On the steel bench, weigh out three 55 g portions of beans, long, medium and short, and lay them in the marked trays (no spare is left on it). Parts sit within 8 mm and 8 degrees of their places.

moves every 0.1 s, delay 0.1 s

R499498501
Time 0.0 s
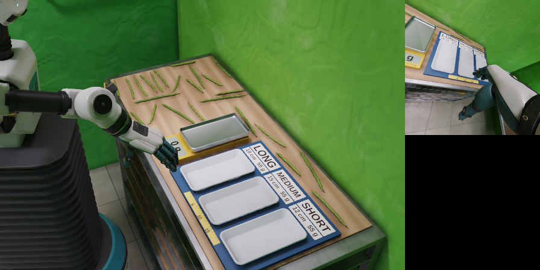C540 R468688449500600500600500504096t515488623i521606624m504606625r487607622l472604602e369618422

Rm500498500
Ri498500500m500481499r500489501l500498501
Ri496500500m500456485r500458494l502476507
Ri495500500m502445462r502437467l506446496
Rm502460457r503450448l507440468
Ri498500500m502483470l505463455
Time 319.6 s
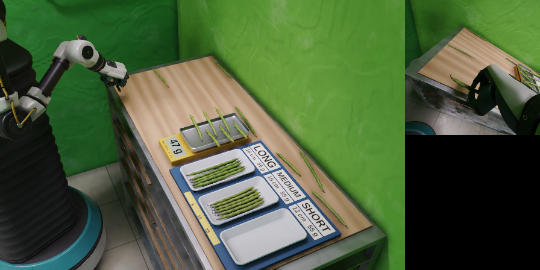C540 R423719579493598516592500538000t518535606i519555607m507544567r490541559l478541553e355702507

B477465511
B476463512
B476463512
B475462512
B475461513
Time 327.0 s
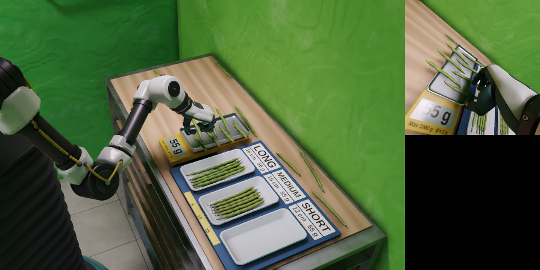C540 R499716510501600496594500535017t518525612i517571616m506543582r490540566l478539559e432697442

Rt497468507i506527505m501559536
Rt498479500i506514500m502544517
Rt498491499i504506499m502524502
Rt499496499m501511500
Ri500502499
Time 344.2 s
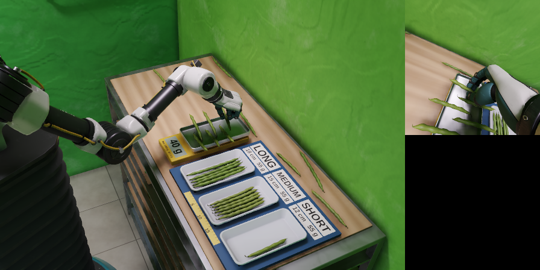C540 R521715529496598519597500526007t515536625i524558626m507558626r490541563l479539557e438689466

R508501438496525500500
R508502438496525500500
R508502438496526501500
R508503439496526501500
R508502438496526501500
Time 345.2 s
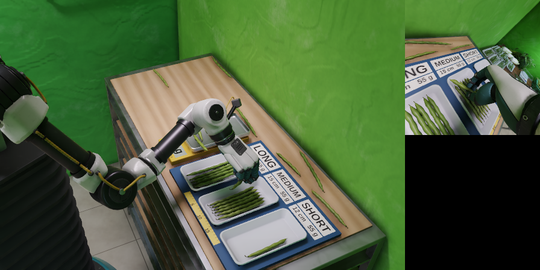C540 R532718458504600505574500432007t515536625i524558626m507558626r490541563l479539557e448690426

R508502446498523503500
R507502452498520502500
R504504463498515501500
R502507475499510501500
R501507486499506501500
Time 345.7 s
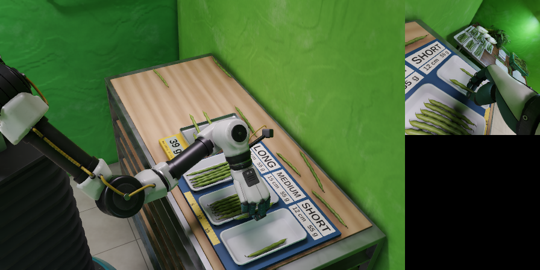C540 R536721433501600501545500411007t515536625i524558626m507558626r490541563l479539557e453683416

R500503495
R499499500
hold
hold
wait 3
R499499501
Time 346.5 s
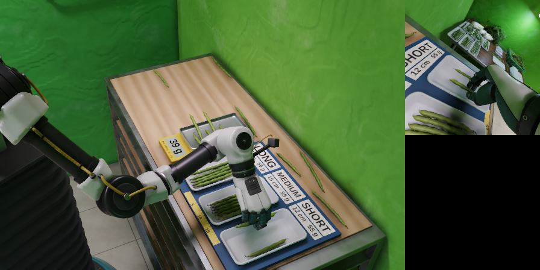C540 R536723430500600500542500409007t515536625i524558626m507558626r490541563l479539557e453683416

hold
hold
hold
R499503501500501500500
R499507502
R499508502500501500500
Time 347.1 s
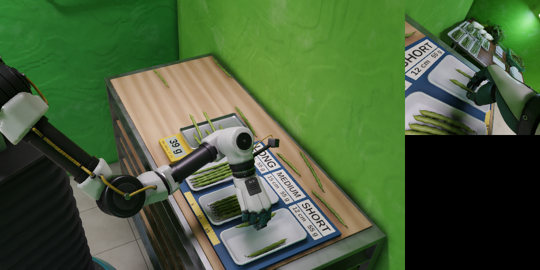C540 R536725431500600500541500409007t515536625i524558626m507558626r490541563l479539557e453684418

R499506501
hold
hold
hold
Rt500502500i500499500
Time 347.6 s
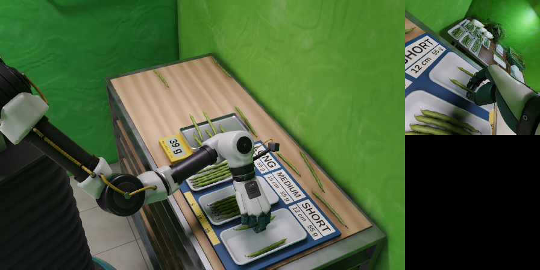C540 R537727431500600500540500409007t515536625i524558626m507558626r490541563l479539557e453684419

Rt501500500i500499500m500499500
Rt500498500i500502500m500502500
Rt500496500i500504500m500504500
Rm500504500
Ri500502500r500500501l500500501
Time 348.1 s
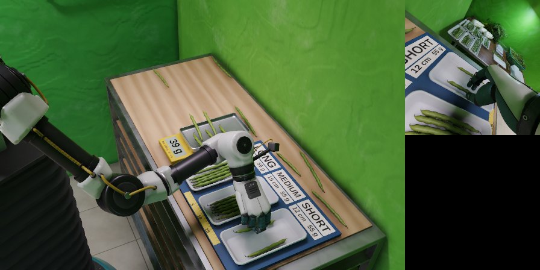C540 R537727431500600500540500409014t515533625i524562626m507561626r490541563l479539557e453684419

R499499500
hold
R498492504500498500500
R497480511500495500500
R495477526499488501500
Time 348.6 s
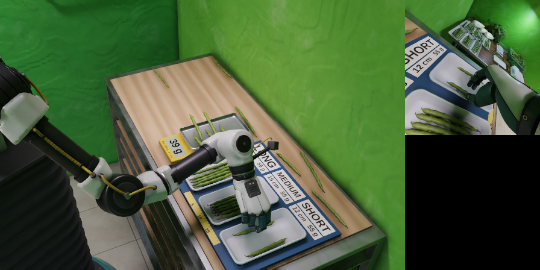C540 R536725432500600500543500409015t515532625i524562626m507562626r491541564l479539558e453684419

R492483544498479503500r500499501l500500501
R489490556498474503500i500499500
R488493560498472503500m500499499r500499502
R488495560497472502500
R489496560497472502500
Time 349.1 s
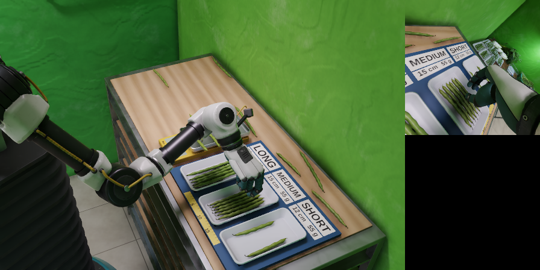C540 R532719458496600495576500435015t515532625i524561626m507562625r491540566l479539559e449689431

R489496559497472502500
R489496560497471501500
R488496560497471501500
R487496560496472501500
R487495558496473500500
